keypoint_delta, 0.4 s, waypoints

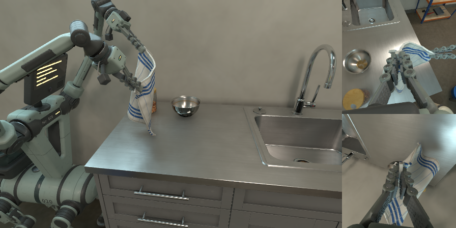R -121 234 689, 47 76 45, -87 31 38, 3. L -118 130 850, 64 67 -38, -30 -24 -92, 4. Camera 1406, -1 44 90, 100 2 0

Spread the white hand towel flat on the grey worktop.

R438464514498523445506524438 L466524491500523546492517540
